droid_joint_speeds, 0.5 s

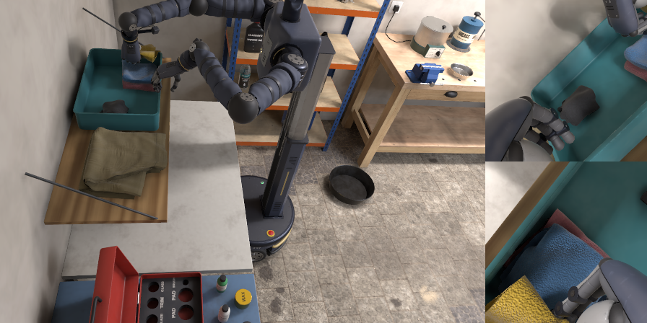R joints 93 0 -101 35 90 -94 -56, 652 -127 1218, 1 -77 -64, 0 64 -77, 1, tips 15 30 125, 24 45 124, 5 48 126, -13 47 122, -27 49 110. L joints 99 55 -93 124 60 -71 66, 517 163 1279, 8 -1 -100, -98 17 -8, 32, tips 15 -23 124, 21 -70 126, 4 -70 125, -13 -71 122, -27 -73 109. Torso joints 923. Base. Camera 466 1380 2204, -16 -66 -73, -99 10 13

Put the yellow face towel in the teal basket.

[-0.03, -0.12, 0.02, -0.14, -0.01, 0.01, -0.01, 1.00, 0.000, 0.000, 0.000, 0.000, 0.000, 0.000, 0.000, 0.000, 0.000, 0.000, 0.000, 0.000, 0.000, 0.000, 0.000, 0.00, 0.00, 0.00, 0.00, 0.00, 0.00, 0.00, 0.67, 0.000, 0.000, 0.000, 0.000, 0.000, 0.000, 0.000, 0.000, 0.000, 0.000, 0.000, 0.000, 0.000, 0.000, 0.000, 0.000, 0.000, 0.000, 0.000]
